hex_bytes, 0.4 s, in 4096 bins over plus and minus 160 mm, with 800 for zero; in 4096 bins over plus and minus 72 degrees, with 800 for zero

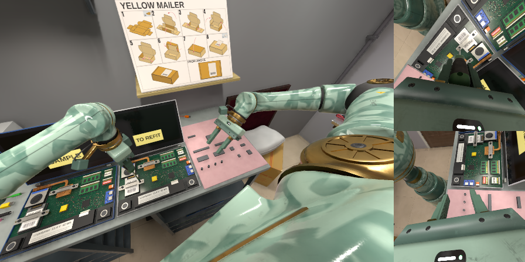R 71 423 325, -57 71 -41, -58 0 81, 49. L -246 414 237, 1 100 0, -80 0 60, 33. Base. Head -36 46. Camera 587, 0 72 69, 100 0 0

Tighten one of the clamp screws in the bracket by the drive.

8008008008008008008E780180078F7FD7FF56EC99800800800800800
